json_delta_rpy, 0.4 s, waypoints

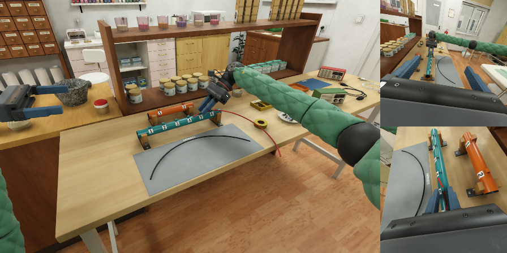R 855 193 930, -52 53 -67, 71 70 0, 21. L 489 498 1111, 61 -79 -7, -79 -61 -5, 110. Camera 147 31 1339, 79 24 -56, 29 -96 0

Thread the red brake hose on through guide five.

{"right": {"position": {"x": -23.0, "y": 18.8, "z": 0.2}}, "left": {"position": {"x": -0.2, "y": 0.0, "z": 0.0}, "rotation": {"roll": 0.0, "pitch": -0.1, "yaw": 0.0}}}
